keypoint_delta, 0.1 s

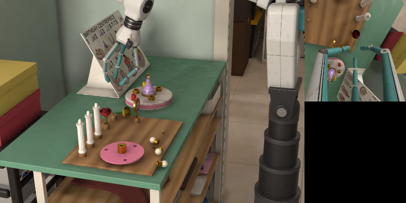R -143 634 1667, -32 94 7, -84 -32 44, 40, tips 0 -26 199, 22 13 199, -23 13 200. Camera 813, -1 40 92, 100 2 0

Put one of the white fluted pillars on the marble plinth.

R476507433475495509478487479t500500500i500500500m500500500
